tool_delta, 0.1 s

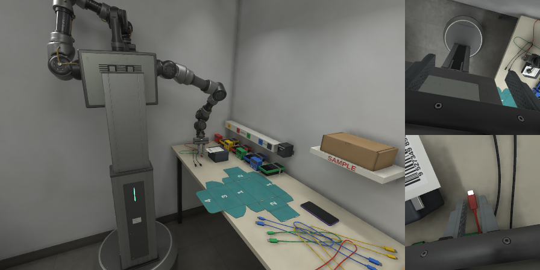R 12 628 1417, 8 95 -30, -96 0 -27, 21. L -470 14 1363, 0 100 0, 91 0 41, 110. Base. Camera 653, 1 32 95, 100 -3 0

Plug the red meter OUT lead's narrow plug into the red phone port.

R497500510500500500500 L500500500 B500500500
